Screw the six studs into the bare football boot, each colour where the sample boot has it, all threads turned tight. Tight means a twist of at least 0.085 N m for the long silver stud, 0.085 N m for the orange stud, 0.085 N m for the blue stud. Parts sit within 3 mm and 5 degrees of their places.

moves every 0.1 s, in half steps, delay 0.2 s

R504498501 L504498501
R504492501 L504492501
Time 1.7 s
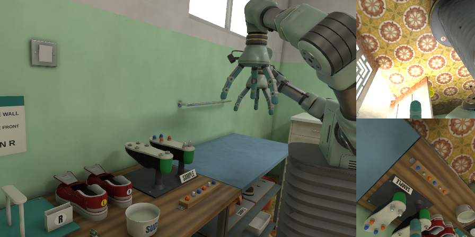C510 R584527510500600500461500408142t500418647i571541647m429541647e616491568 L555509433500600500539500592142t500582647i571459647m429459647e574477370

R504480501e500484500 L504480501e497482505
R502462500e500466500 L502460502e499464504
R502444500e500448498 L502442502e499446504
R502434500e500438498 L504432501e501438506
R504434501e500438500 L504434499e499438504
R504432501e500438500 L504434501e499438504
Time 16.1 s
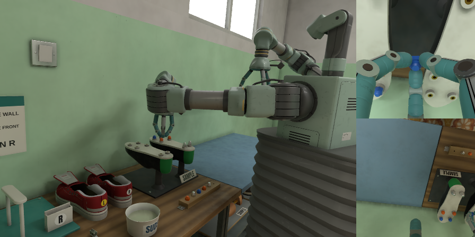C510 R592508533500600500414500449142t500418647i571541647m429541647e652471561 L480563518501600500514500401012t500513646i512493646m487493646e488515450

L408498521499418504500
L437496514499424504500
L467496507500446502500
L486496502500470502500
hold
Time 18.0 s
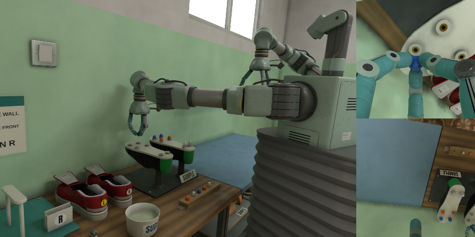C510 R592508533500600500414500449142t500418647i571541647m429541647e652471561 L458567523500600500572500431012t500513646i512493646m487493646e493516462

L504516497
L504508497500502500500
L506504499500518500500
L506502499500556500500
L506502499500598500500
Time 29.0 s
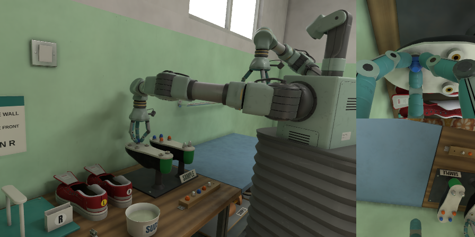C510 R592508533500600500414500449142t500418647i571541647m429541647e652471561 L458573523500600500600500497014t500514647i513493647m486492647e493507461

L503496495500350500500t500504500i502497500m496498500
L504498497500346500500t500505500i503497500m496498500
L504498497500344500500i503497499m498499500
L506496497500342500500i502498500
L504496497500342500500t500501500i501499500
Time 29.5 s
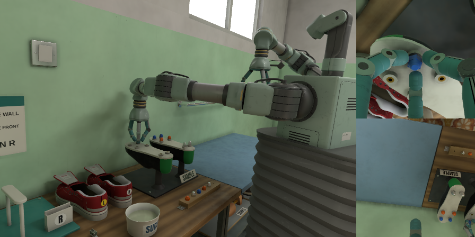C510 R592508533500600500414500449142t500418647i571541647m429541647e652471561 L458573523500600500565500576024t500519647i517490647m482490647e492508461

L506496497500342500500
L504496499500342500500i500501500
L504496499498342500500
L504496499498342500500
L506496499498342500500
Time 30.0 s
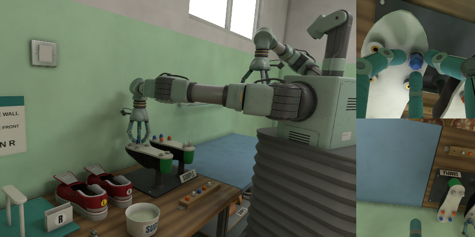C510 R592508533500600500414500449142t500418647i571541647m429541647e652471561 L458573523501600500457500590025t500520647i518490647m482490647e492509461

L506496499500342502500
L506496497500342502500
L504496497500342500500
L504498497500342500500
L504498499500342500500
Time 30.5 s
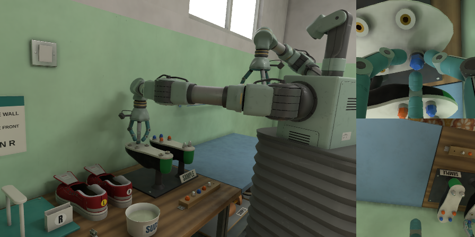C510 R592508533500600500414500449142t500418647i571541647m429541647e652471561 L458573523500600500402500517025t500520647i518490647m482490647e492511460

L504496499500342500500
L504496499500342500500
L504496499500342500500e506522515
L504496499500342500500
L504496497500342500500
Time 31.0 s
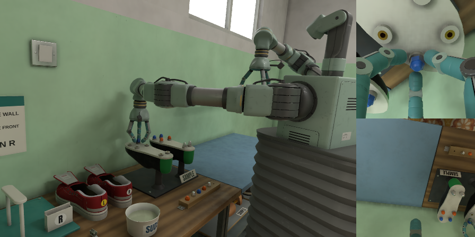C510 R592508533500600500414500449142t500418647i571541647m429541647e652471561 L458573523500600500436500423025t500520647i518490647m482490647e492514461

L504498497498342500500
L504496497500342500500
L504498497500350500500
L504496497500388500500
L504496497500434500500
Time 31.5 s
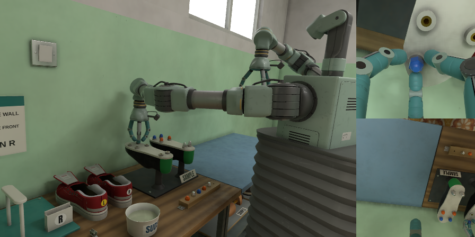C510 R592508533500600500414500449142t500418647i571541647m429541647e652471561 L458573523500600500535500406025t500520647i518490647m482490647e493517461

hold
hold
hold
L504496499
hold
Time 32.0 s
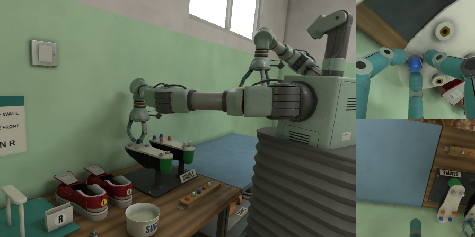C510 R592508533500600500414500449142t500418647i571541647m429541647e652471561 L458573523500600500560500420025t500520647i518490647m482490647e493518461

hold
L504496499500506500500t500495500i496502500m505503500
L504496499500512500500
L504496499500528500500t500495500i495502500m506503500
L504496499500546502500t500495500i495502500m506503499
L504496499500582500500t500495500i495502500m501500499
L506496499500618500500t500499500i495503500
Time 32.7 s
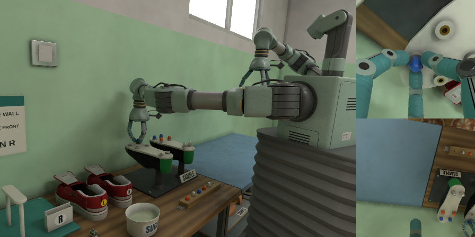C510 R592508533500600500414500449142t500418647i571541647m429541647e652471561 L458573523500600500550500414015t500515647i514492647m486492648e493517462

L506496499500644500500t500498499i499502499m505502498
L504498499500656500500t500494497i495504497m511505496
L504498497500662500500t500490495i492506494m515507493
L504496497502664500500t500487494i489507493m516508492
L506496497502664500500m514508492
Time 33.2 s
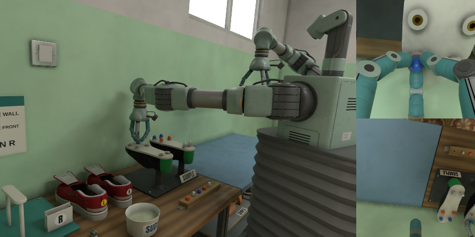C510 R592508533500600500414500449142t500418647i571541647m429541647e652471561 L458573523500600500475500403012t500515647i511493647m486493647e493515461

L506496497502664500500t500488494
L506496499500664500500
L506496499500664500500
L506496499500664500500
L506496499500664500500
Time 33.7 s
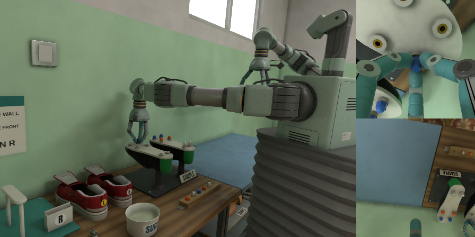C510 R592508533500600500414500449142t500418647i571541647m429541647e652471561 L458573523500600500402500478011t500514647i511494646m487493647e492512461

L506496499500664500500
L508496499500664500500
L508496499500664500500
L508496499500664500500
L508496499500664500500m512509493
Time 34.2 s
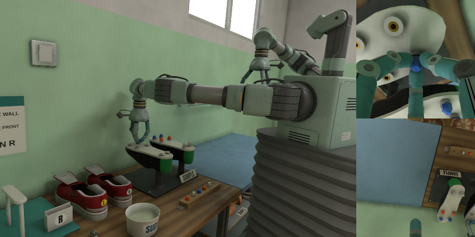C510 R592508533500600500414500449142t500418647i571541647m429541647e653471561 L457573523500600500444500583011t500514647i511494646m488493647e492509461

L508496499500664500500
L508496499500664498500
L508496499500664498500
L506496497500664498500
L506496497500666500500
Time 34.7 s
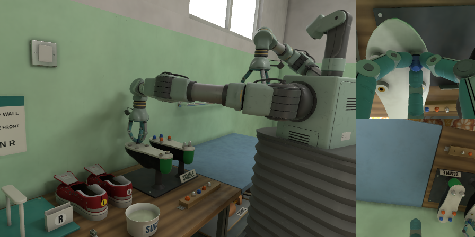C510 R592508533500600500414500449142t500418647i571541647m429541647e653471561 L457573523500600500538500593011t500514647i512494646m488493647e493507461

L508496497500666500500
L508496497500656500500
L506496497500616500500
hold
L506496497500530500500
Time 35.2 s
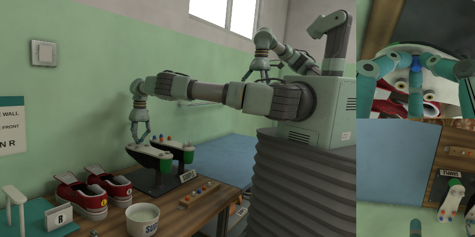C510 R592508533500600500414500449142t500418647i571541647m429541647e652471561 L457573523500600500599500510011t500513647i511493646m488493647e493506462

hold
Lm512511493
hold
L506496497500498500500t500491496i491506495m509508495
L506496497500492500500t500497499i497502499m503503499
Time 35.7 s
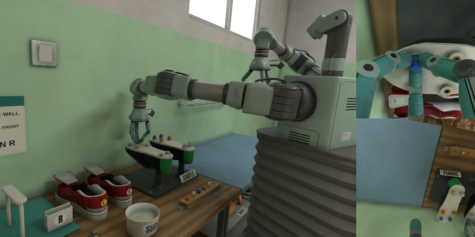C510 R592508533500600500414500449142t500418647i571541647m429541647e652471561 L457573524500600500599500490011t500513647i511493646m487493647e493506462

L506496497500478500500t500501500i501500500m500499500
L506496497500438500500t500502500i502499500m498499500
L506496497500396500500t500503499i503498499m497499499
L506498497500366500500t500504499i503498499m496499499e502520510
L504498497500350500500t500505500i505497500m495498499
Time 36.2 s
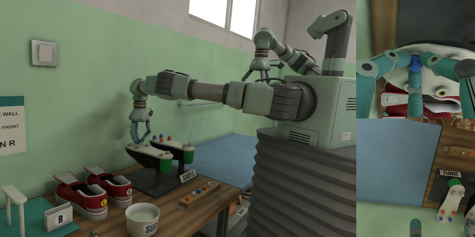C510 R592508533500600500414500449142t500418647i571541647m429541647e652471561 L458573523500600500599500515016t500516647i514492647m485491648e493506462

L504498497500344500500m497498499
L503496495500342500500m499499500
L504496497500342500500i501500500
L506496497500342500500i499500500
L506496497500342500500
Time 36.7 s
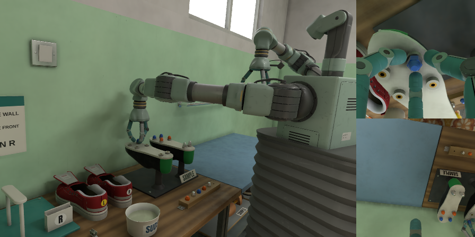C510 R592508533500600500414500449142t500418647i571541647m429541647e652471561 L458573523500600500539500592026t500520647i519489647m482489647e492509461

L504496497498340500500
L504496497500340500500
L504498499500340500500
L506496499500342500500
L504498499498342500500
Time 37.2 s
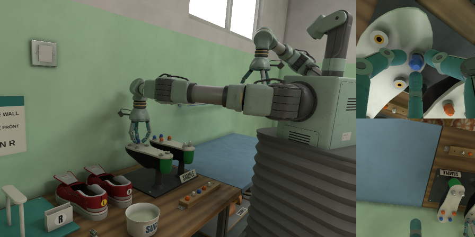C510 R592508533500600500414500449142t500418647i571541647m429541647e652471561 L458573523500600500439500579025t500520647i518489647m482490647e492510461

L506496497498342500500
L504498499498350500500
L504496499500388502500
hold
L506496497500470500500
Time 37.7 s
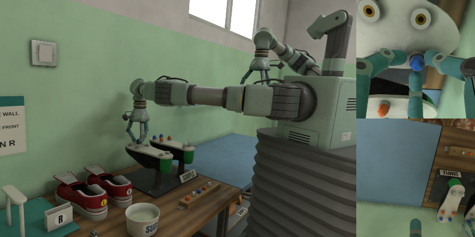C510 R592508533500600500414500449142t500418647i571541647m429541647e652471561 L458573523500600500400500491025t500520647i518489647m482490647e492512461

hold
hold
hold
L504496497500506500500t500495500i496502500m504502500
L504496497500514500500i496503500m505503500
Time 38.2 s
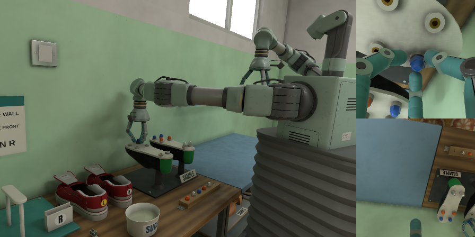C510 R592508533500600500414500449142t500418647i571541647m429541647e652471561 L458573523500600500402500478025t500520647i518489647m482490647e492512461

L504496497500530502500t500495500i496503500
L504496497500546502500t500500499i495503500m505503500
L504496497500576500500i495503500m505503500
L504496497500606500500i495503500m501500500
L504496497500626500500i495503500
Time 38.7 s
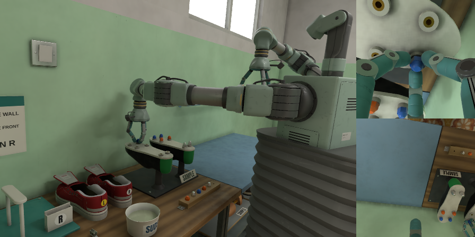C510 R592508533500600500414500449142t500418647i571541647m429541647e652471561 L458573523500600500400500500015t500518647i512493647m487493648e492512460

L504498497500638500500t500494498i492505495m510505495
L502498498502642500500t500488495i486509490m517509490
L502498500502642500500t500484492i481512485m522512486
L502496500502644500500t500483492i479513485m523512485
L504494499500644500500t500483491i479513484m523513484
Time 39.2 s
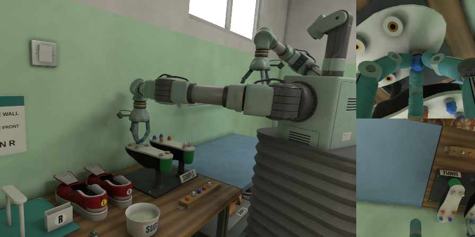C510 R592508533500600500414500449142t500418647i571541647m429541647e652471561 L458574523500600500445500583011t500516646i510493646m489494647e492510461

L504494499500644500500
L504494499500644500500
L504494501500644500500
L506494501502640500500
L506494501502620500500
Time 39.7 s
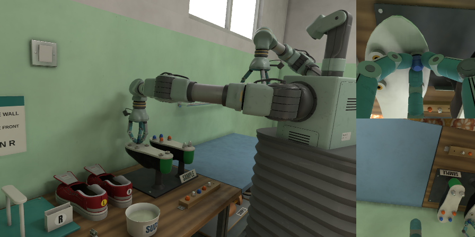C510 R592508533500600500414500449142t500418647i571541647m429541647e652471561 L457574523500600500527500596011t500516646i510493646m489494646e492508461

L506494501502596500500
L506494499500576500500
L508494499500568500500
L508494499500564500500
L508494499500562500500
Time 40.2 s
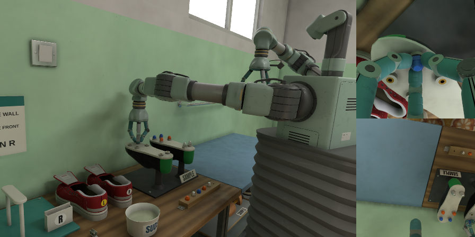C510 R592508533500600500414500449142t500418647i571541647m429541647e653471561 L457574523500600500581500559011t500515646i510493646m489493646e493507462

L508494499500562500500
L508494499500562500500
L508494499500562500500
L508494499500560500500
L508494499500550500500i480516485
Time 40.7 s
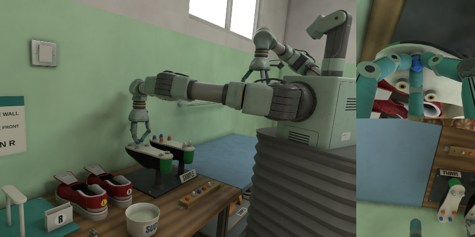C510 R592508533500600500414500449142t500418647i571541647m429541647e653471561 L457574523500600500598500521011t500515646i509492646m488494647e493506462

L508494497500538500500
L508494497500528500500
L508494497500524500500i482517486m525511484
L506496497500496500500
hold
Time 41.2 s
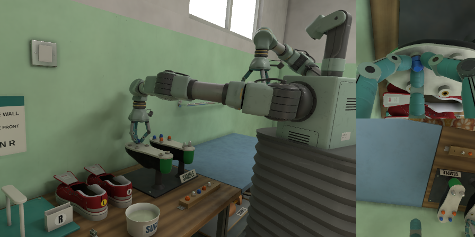C510 R592508533500600500414500449142t500418647i571541647m429541647e653471561 L457574524500600500600500495011t500515646i508492646m487495647e493506462

Li483517485m526510483
hold
hold
L506492497t500489495i488511492m518507491
L508486497500492500500t500497499i497503498m504502498
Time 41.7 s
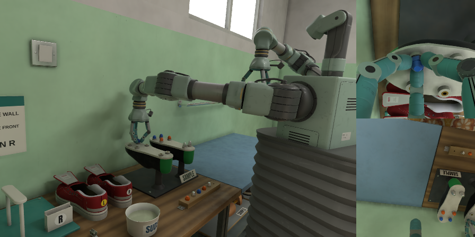C510 R592508533500600500414500449142t500418647i571541647m429541647e652471561 L457574523500600500600500499011t500516646i508492646m488495647e493506462

L513466494500464500500t500501500i501499500m499500500
L525448490502434500500t500502500i502499500m498499500
L552446482502412500500t500504499i502499499m497499499
L581462471500404500500t500504500i506497500m495497500e479488441
L606478463500402500500t500502501i507498500m496497500
L625488458500400500500i506499500m497497500
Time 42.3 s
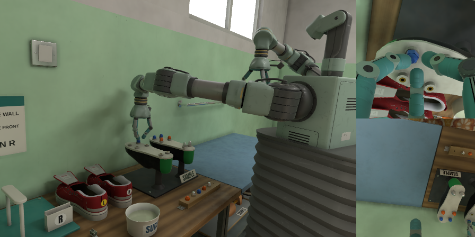C510 R592508533500600500414500449142t500418647i571541647m429541647e652471561 L461567522500600500595500532017t500519645i511491646m485493647e491502456

L639492456500396500500t500500501m499498500
L648496452500392500500
L654496450500390500500t500501500
L658496449500388500500
L662498446500386498500i500501500
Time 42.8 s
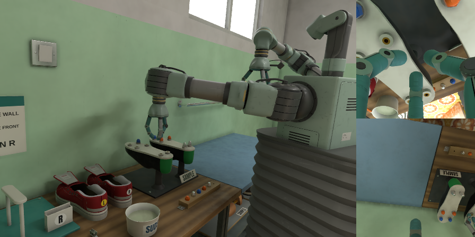C510 R592508533500600500414500449142t500418647i571541647m429541647e652471561 L488566513499600500548500588025t500520647i517489646m482490647e487504442

L662498446500384498500
L664502446500384498500
L658512447500382498500
L648542448500380498500
L630578453500378498500
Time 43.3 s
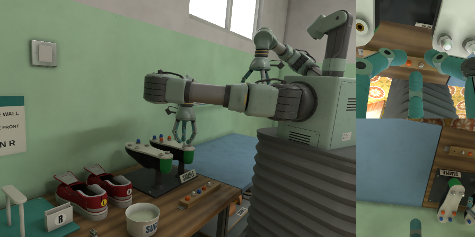C510 R592508533500600500414500449142t500418647i571541647m429541647e652471561 L519566503499600500474500597025t500521647i517490646m482490647e486509441

L601618462500376498500
L574644470500374498500
L549646478500376500500
L534632485500386500500
L522602488500420500500
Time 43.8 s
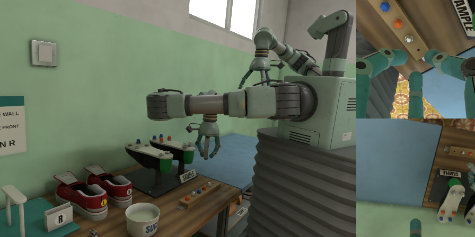C510 R592508533500600500414500449142t500418647i571541647m429541647e652471561 L537585497500600500416500554025t500521647i517490646m482490647e489530446

L515572492500454500500
L507542495
hold
hold
hold
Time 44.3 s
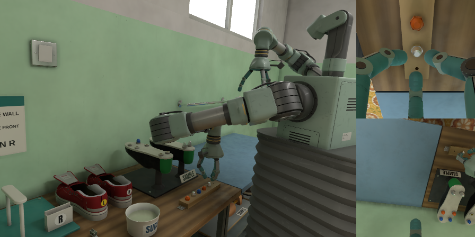C510 R592508533500600500414500449142t500418647i571541647m429541647e652471561 L541603495500600500401500513025t500521647i517490646m482490647e492542444

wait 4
L500498500
hold
hold
hold
L502500498
